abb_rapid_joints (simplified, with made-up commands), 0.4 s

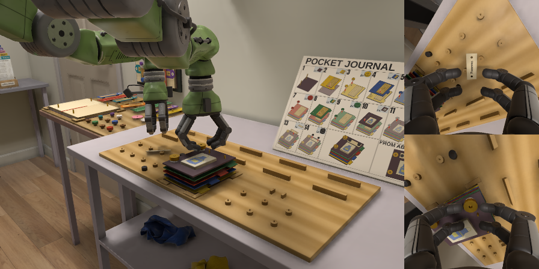R joints -34 -2 60 28 142 110 -155, 454 37 869, -4 -8 -100, 89 -46 0, 27, tips 19 -21 131, 18 21 131, -18 20 130, -18 -21 131. L joints 10 -16 65 39 49 -118 -102, 456 225 866, -12 -17 -98, 66 72 -20, 33, tips 19 25 131, 18 -25 131, -18 -24 131, -18 24 130. Torso joints 817. Base. Camera -100 -529 1183, 66 68 -33, 71 -70 -2
T_ROB_R: MoveAbsJ [-33.6,-2.0,60.3,27.8,142.0,109.8,-154.5], v10, fine, tool0;
T_ROB_R: g_MoveTo 26.6;
T_ROB_R: Set_thumb [18.6,-21.5,130.6];
T_ROB_R: Set_index [18.4,21.2,130.8];
T_ROB_R: Set_middle [-18.4,20.4,130.2];
T_ROB_R: Set_ring [-18.4,-21.3,130.5];
T_ROB_L: MoveAbsJ [9.9,-15.9,65.4,38.6,48.7,-118.5,-102.1], v10, fine, tool0;
T_ROB_L: g_MoveTo 33.4;
T_ROB_L: Set_thumb [18.8,24.7,130.7];
T_ROB_L: Set_index [18.4,-24.7,130.7];
T_ROB_L: Set_middle [-18.4,-24.3,130.5];
T_ROB_L: Set_ring [-18.4,24.5,130.2];
Set_torso [816.7];
Set_base [0.0,0.0,0.0];

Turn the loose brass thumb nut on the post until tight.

T_ROB_R: MoveAbsJ [-33.7,-1.8,59.6,28.4,142.0,110.5,-149.8], v10, fine, tool0;
T_ROB_R: g_MoveTo 16.7;
T_ROB_R: Set_thumb [18.6,-17.9,130.6];
T_ROB_R: Set_index [18.4,14.7,130.8];
T_ROB_R: Set_middle [-18.4,16.3,130.2];
T_ROB_R: Set_ring [-18.4,-14.9,130.5];
T_ROB_L: Set_thumb [18.8,24.6,130.7];
T_ROB_L: Set_index [18.4,-25.0,130.8];
T_ROB_L: Set_middle [-18.4,-24.6,130.6];
T_ROB_L: Set_ring [-18.4,24.6,130.1];
